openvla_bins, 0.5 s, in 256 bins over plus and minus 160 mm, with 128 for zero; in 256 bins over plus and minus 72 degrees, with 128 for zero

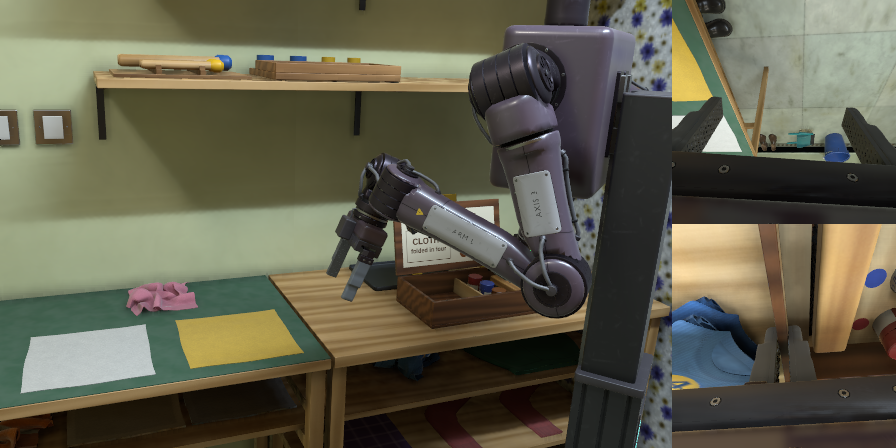R 500 143 1788, -16 81 56, -93 7 -37, 8. L 9 103 1150, -41 90 16, 22 27 -94, 110. Base. Camera 662, 4 -96 -27

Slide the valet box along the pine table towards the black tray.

128 128 128 127 128 128 46 128 128 128 128 128 128 255 128 128 128
